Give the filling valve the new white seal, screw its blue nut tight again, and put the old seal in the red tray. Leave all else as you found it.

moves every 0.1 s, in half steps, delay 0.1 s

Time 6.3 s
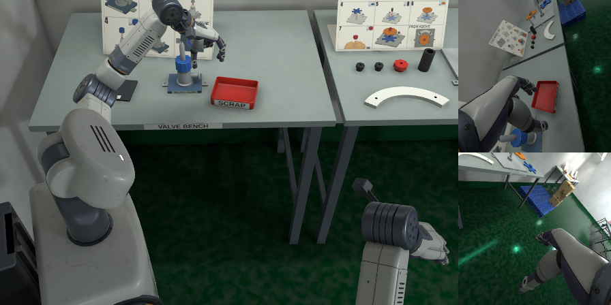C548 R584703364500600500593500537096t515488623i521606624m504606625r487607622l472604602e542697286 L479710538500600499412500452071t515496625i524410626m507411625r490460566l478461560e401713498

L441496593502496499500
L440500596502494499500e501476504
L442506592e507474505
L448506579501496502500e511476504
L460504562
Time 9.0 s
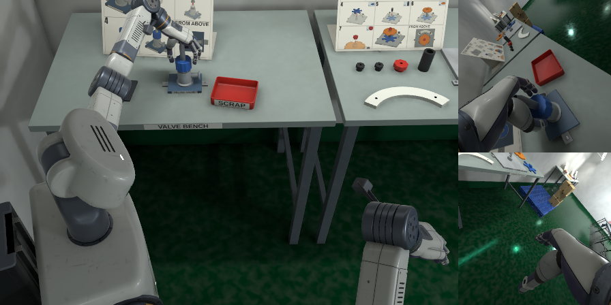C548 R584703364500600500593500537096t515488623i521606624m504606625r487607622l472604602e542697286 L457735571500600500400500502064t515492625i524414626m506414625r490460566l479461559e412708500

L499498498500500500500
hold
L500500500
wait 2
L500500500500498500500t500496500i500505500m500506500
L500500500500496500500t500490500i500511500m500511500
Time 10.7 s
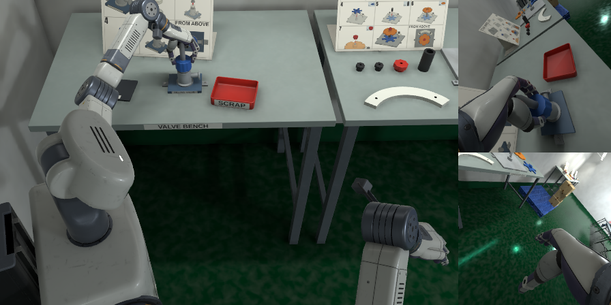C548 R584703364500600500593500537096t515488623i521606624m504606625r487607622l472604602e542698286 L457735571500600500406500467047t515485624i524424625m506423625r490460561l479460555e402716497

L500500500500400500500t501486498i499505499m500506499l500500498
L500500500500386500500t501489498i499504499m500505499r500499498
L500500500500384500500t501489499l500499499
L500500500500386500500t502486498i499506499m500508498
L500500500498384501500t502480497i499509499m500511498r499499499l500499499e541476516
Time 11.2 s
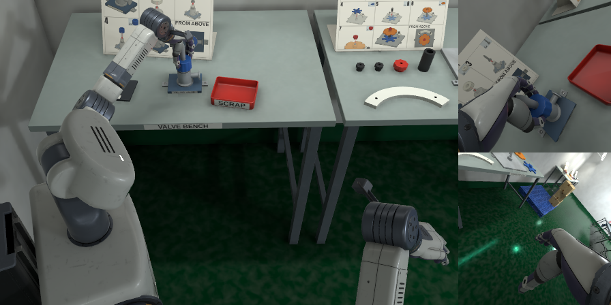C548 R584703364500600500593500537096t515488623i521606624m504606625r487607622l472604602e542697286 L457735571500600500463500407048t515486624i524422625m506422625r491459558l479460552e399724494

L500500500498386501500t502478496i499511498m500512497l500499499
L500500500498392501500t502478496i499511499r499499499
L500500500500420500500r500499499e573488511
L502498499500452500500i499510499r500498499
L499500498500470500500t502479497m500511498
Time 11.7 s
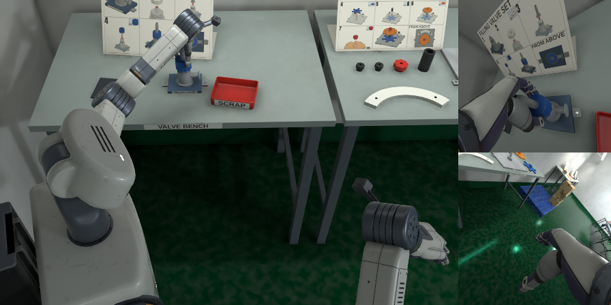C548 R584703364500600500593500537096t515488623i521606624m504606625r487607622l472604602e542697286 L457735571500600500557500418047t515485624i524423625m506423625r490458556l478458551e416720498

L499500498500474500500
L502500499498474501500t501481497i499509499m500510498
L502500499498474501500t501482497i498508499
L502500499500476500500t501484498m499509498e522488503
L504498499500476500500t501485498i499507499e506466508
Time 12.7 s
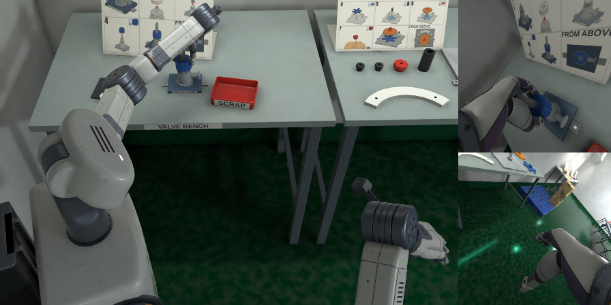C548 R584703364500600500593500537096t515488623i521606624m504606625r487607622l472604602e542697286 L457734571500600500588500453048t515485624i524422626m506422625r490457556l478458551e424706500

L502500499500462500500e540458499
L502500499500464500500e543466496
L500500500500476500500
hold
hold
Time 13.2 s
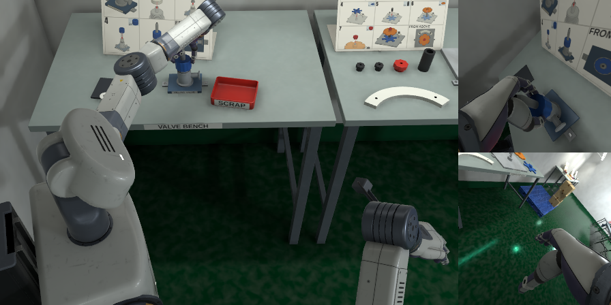C548 R584703364500600500593500537096t515488623i521606624m504606625r487607622l472604602e542697286 L457734571500600500598500482048t516485625i524422626m506422625r490457556l478458551e433696500

Lt500484498
Lt500488498i499506499m500507498
L500500497499502498500t500496500i500502500m500502500
L500500497499504498500t500501500i500499500m500499500
L502500499500508500500t500503500i500497500m500497500
L500500500500518500500t500505500i500495500m500495500
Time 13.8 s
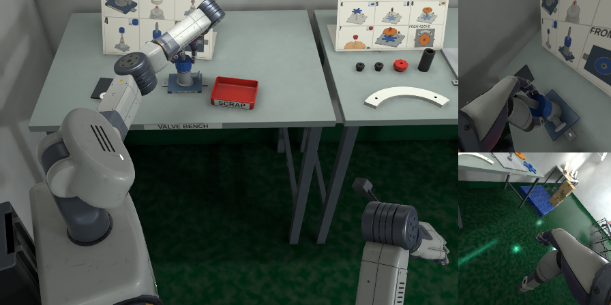C548 R584703364500600500593500537096t515488623i521606624m504606625r487607622l472604602e542697286 L457734571500600500598500482050t516486625i524421626m506421625r490457556l478458551e432696500

L500500500500548500500t499507500i500493500m500492500r500502504l500501504
L498500501500578500500t499504500i500495500m500495500l500501503
L497500500500598500500r500502507l501502506
L499500498499608498500r500500504l500501503
L502500499499612498500r500500504l500500503
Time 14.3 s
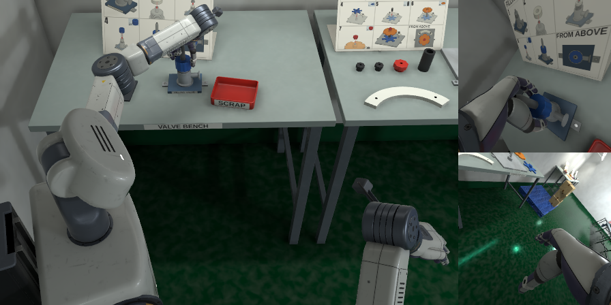C548 R584703364500600500593500537096t515488623i521606624m504606625r487607622l472604602e542697286 L457735571499600500570500429063t515492625i524414626m506414625r490459562l479460556e408698500

L500498500499616498500r500500502l500500502
L500498500500616497500r500500502l501501502
L498498501500614497500r500500502l501501502e419488475
L498500501500608497500
L500500503500598497500r500501501
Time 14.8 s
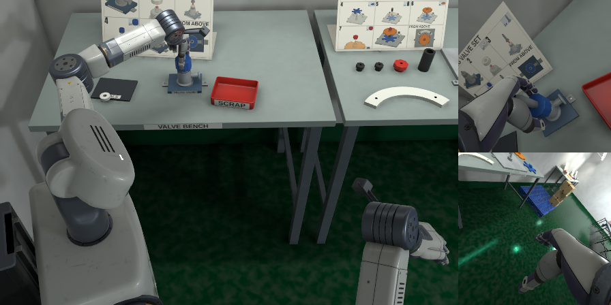C548 R584703364500600500593500537096t515488623i521606624m504606625r487607622l472604602e542697286 L457735570499600499485499401063t515492625i524414626m506414625r490459565l479461559e388695495

L500500503500594497500
L500498503500590497500
L500498503500590497500
L501500502500590497500
L501500502500586500500
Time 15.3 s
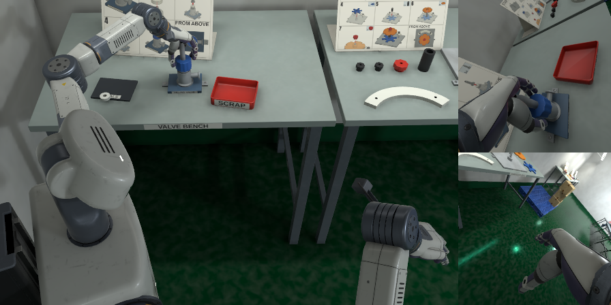C548 R584703364500600500593500537096t515488623i521606624m504606625r487607622l472604602e542698286 L457734570500600500416499446063t515492625i524414626m506414625r490460566l479461559e387695495

Re502500499 L502500503500584500500e598502527
L501500502500562500500
L502500499
L497502500501506502500
L497500500
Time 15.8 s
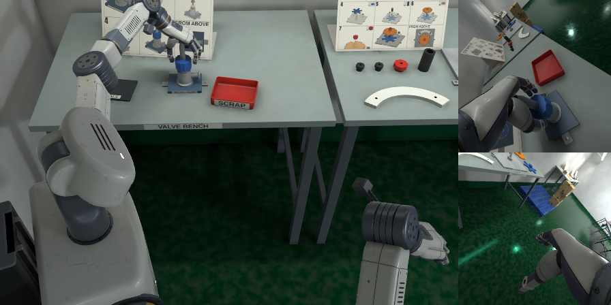C548 R584703364500600500593500537096t515488623i521606624m504606625r487607622l472604602e542698286 L458734571500600500400500502063t515492625i524414626m506414625r490460566l479461559e405696500

Lt500499500i500502500m500502500
L502500499500498500500t500494500i500506500m500507500
L500500500500496500500t500490500i499505500m500505500r500500499l500500499
L498500501500496500500t500496500i500505500m500505500r500499500l500499500
L498500501500496500500t500502500i500505500m500505500l500500501
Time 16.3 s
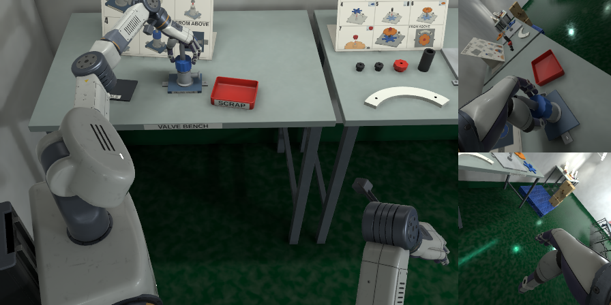C548 R584703364500600500593500537096t515488623i521606624m504606625r487607622l472604602e542698286 L457734571500600500400500501054t515488625i524419626m506419625r490460566l479461559e404696500

L502500499500494500500i500505500r500500501l500500501
L502500499500490500500t500488499i499505500m500505499r500500499l500500499
L498500501500464500500t502473495i499510498m500510497r500500497l501500497
L497500502500432500500t503463491i499515497m500515495
L497500500500412500500t502469492i499513497m500513496r500500497l501500497e416498475
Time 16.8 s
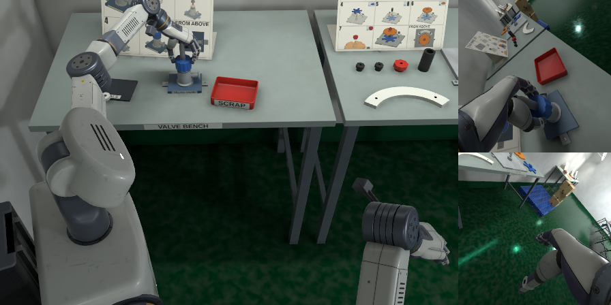C548 R584703364500600500593500537096t515488623i521606624m504606625r487607622l472604602e542697286 L457734571500600500402500482047t516485625i524423625m506423625r490459564l479461558e394695497

L500500500500408500500t501471493i498515497m500516496r500500497
L500498500500410500500t501476495i498512498m500513497l500500498
L500498500500410500500t501482497i499510499m500511498r500500497l500500498
L500500500500408500500t501485498i499508499m500509498l500499498
L500500500500404500500t501488498i499507499m500507498r500500497l500499498
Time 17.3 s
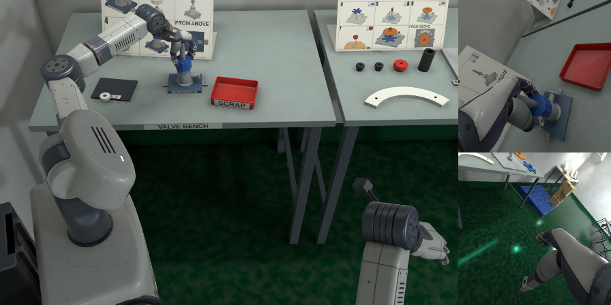C548 R584703364500600500593500537096t515488623i521606624m504606625r487607622l472604602e542698286 L457734571500600500446500416047t515484624i524423625m507422625r490460560l479461555e385694494

L500500500500396500500t501490499i499506499m500507499r500499497l500499498
L500500500500388500500i499507499m499508499l500499498
L500500500500382500500t501488498i499508499m499509498
L502500499498382501500t501484498i499509499m499510498r499499499l500499499
Re502500499 L502500499498384501500m500509498e616498521
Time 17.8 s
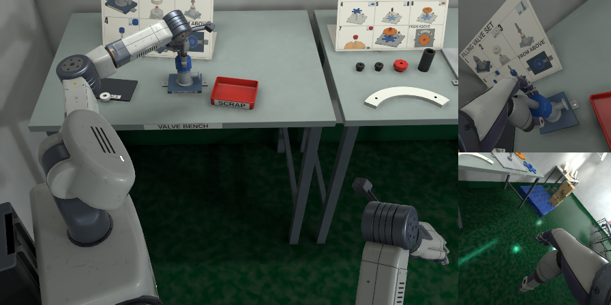C548 R584703364500600500593500537096t515488623i521606624m504606625r487607622l472604602e542698286 L457734571501600501539500408048t516486624i524423625m506423625r490459557l478459552e402699499

L500500497498388501500r499499499
L500498497498400501500r500499499
L502500496498410501500
Re502500499 L503500498498430501500e601478492
L503500498497462500500t502485498i499507499m500508498
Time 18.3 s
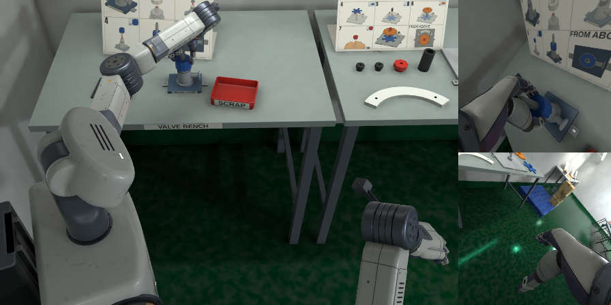C548 R584703364500600500593500537096t515488623i521606624m504606625r487607622l472604602e542698286 L457734571500600501596500473047t515485625i524424625m506423625r490457556l478458551e430696500

Lt502486498
Li499507499
Lt502487498
L503500498t501493499i499504499m500504499
L503500498500502500500t500499500i500501500m500501500
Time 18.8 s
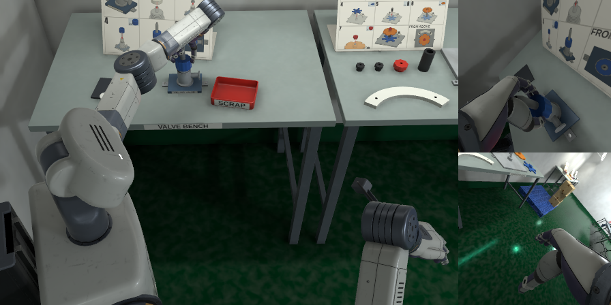C548 R584703364500600500593500537096t515488623i521606624m504606625r487607622l472604602e542698286 L457734571500600500599500483048t515485624i524423625m506423625r490457556l478458551e433695500

L503500498500506500500t499502500i500498500m500498500
L502500499500510500500t499504500i500497500m500496500
L502500499500528500500t499508500i500492500m500493500r500501502l500501501
L500500500500560500500t500506500i499492500m500493500r500501504
L498500501499586498500t500503500m500496500l501502505
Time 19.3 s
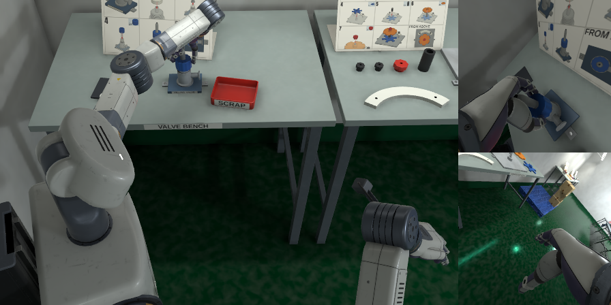C548 R584703364500600500593500537096t515488623i521606624m504606625r487607622l472604602e542698286 L458734571500600501596500473056t515489625i524418626m506418625r490458556l478459551e428695501

L497500500499602498500i500499500m500499500r500501506l501501504
L499500498500610500500t500499500i500501500
L499500498500616500500m500501500r500501505l500500502
L500498500499616498500i500501500r500500502
L500498500499614498500r500500502l500500502
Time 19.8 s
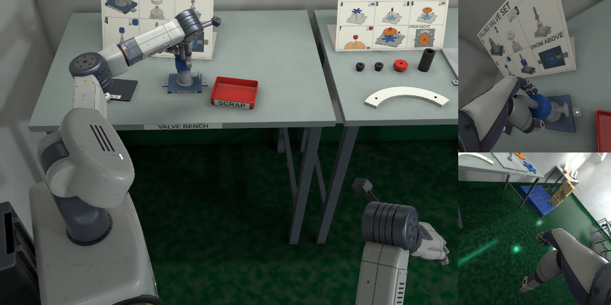C548 R584703364500600500593500537096t515488623i521606624m504606625r487607622l472604602e542698286 L457734571499600500528500404063t515492625i524414626m506414626r490460564l478460557e394695498

L498500501499612498500e431498478
Re499496496 L498500501500604497500l500500502
L500498503500596497500
L500498503500592497500
L500500503500592497500
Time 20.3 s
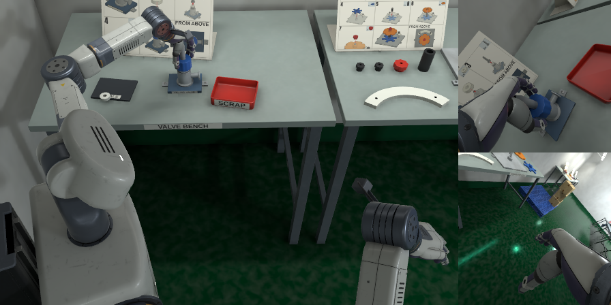C548 R584703364500600500593500537096t515488623i521606624m504606625r487607622l472604602e542697286 L457734570499600500445499416063t515492625i524414626m506414626r490460566l478461559e385695494

L500500503500592497500
L500500503500590497500
L501500502500586500500
Re502500499 L500500500500574500500e593494524
L502500499500546500500
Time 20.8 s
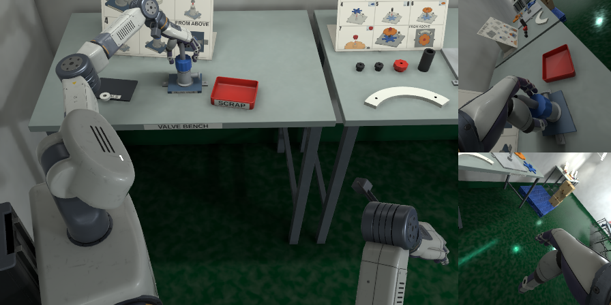C548 R584703364500600500593500537096t515488623i521606624m504606625r487607622l472604602e542697286 L457734571500600500401500489063t515492625i524414626m506414626r490460566l478461559e401695499

hold
hold
hold
L500500500500498500500t500493500i500506500m500505500
L500500500500496500500t500490500i500510500
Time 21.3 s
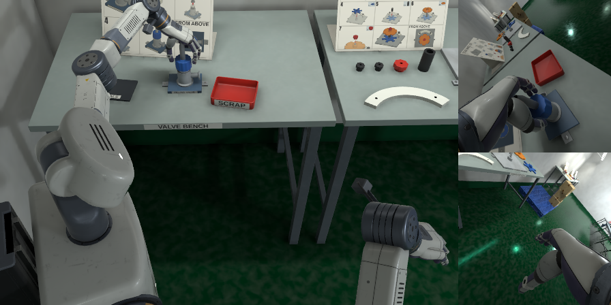C548 R584703364500600500593500537096t515488623i521606624m504606625r487607622l472604602e541697286 L457734571500600500400500502062t515492625i524414626m506415626r490460566l478461559e404695500

L500500500500496500500t500496500i500504500m500505500
L500500500500494500500t500502500i500505500m500505500
L500500500500494500500t500500499i500501500m500501500
L500500500500486500500t501486498i499508499m500506498r500500499l501500499
L498500501501456502500t502472495i499514498m500511497r500500497l501500497
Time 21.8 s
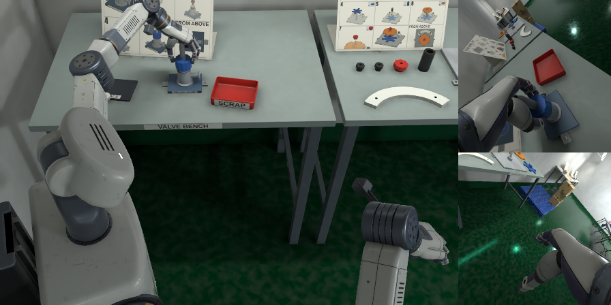C548 R584703364500600500593500537096t515488623i521606624m504606625r487607622l472604602e541697286 L457734571500600500400500497051t515488624i524422626m506421626r490460566l478461559e401695499

L500500500500424500500t503464491i498518496m500515495e415504476
L499498498500408500500t503468492i498516496m499513496r500500497
L500498500500406500500t504470493i498517497m499514497r500500497l501500498
L502498499502406499500t504475495i498515497m500513497l501499498
Re498500501 L502498499502408499500t504478496i498513498m500510498r500500497l500499498e485504494
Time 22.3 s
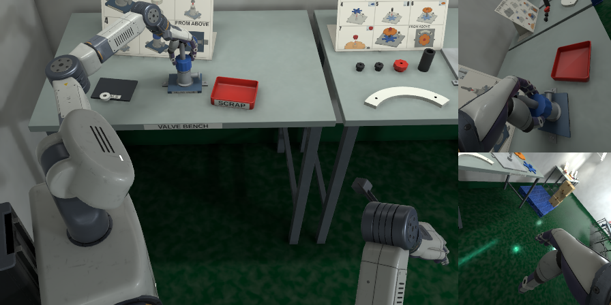C548 R584703364500600500593500537096t515488623i521606624m504606625r487607622l472604602e542698286 L457734571499600500425499433046t514484624i524423625m506423625r490460561l479460555e385695494

L500500500499408498500t503482497i499511498m500508498r500500497l500500498
L500500500499402498500t503486498i499509499m500507499l500500498
L502500499500392500500t502488499i499508499m500506499r500499497l500499498
L502500499498384501500t502489499e577504526
Re502496496 L502500499498382501500i499509499l500499499e596500528
